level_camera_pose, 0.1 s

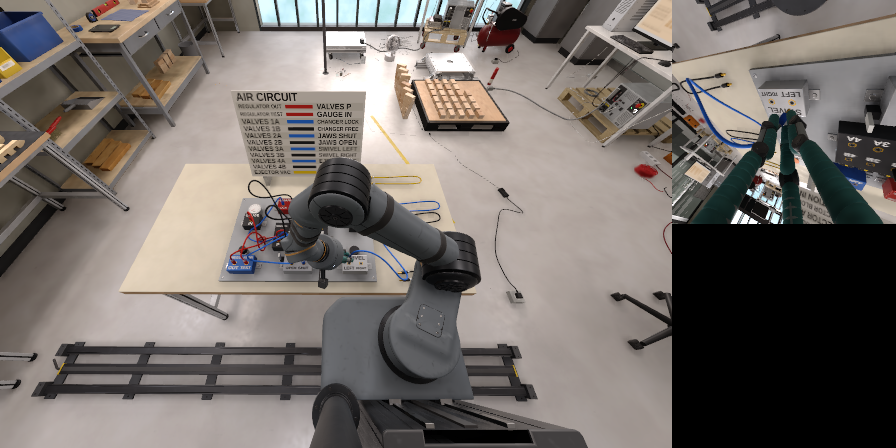R 39 743 332, 43 86 27, -72 51 -47, 15. Base. Head 0 57. Camera 841, 0 84 54, 100 0 0
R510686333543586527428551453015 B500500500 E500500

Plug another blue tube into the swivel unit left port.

R510687333546584528430554454000
